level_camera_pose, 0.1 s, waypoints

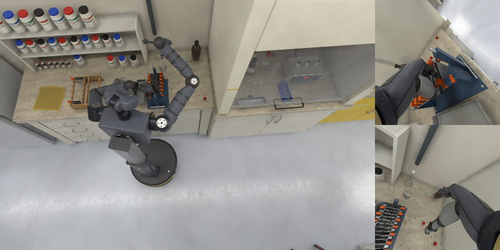R -176 1211 1029, 0 100 0, 18 0 98, 96, tips 15 -12 123, 21 106 124, 4 106 125, -13 107 122, -28 104 102. L -329 1531 868, 2 97 24, -100 4 -8, 11, tips 14 -28 124, 15 -63 126, 7 -44 64, -10 -43 57, -22 -42 52. Base. Camera 1690, -1 93 36, 100 1 0
R456803507500600500518500598096t500500500i500500500m500500500r500500500l500500500 L418883467502597524400504492011t500500500i500500500m500500500r500500500l500500500 B500500500

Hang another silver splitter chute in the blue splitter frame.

L418880467502597524400504492021t500508500i499491500m500500502r500500502l500500502
